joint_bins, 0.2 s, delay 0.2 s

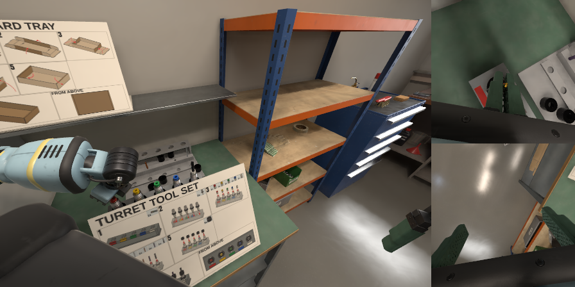R joints 91 62 -56 131 -76 111 -101, 319 -280 303, 0 1 -100, 17 99 1, 110. L joints 114 80 -118 134 -118 109 149, 288 468 169, -5 59 -81, 100 9 0, 4. Torso joints 503. Base. Camera 115 30 604, 76 28 -58, 34 -94 0

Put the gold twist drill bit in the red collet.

128 128 128 128 128 128 128 255 128 128 128 128 128 128 128 43 128 128 128 128
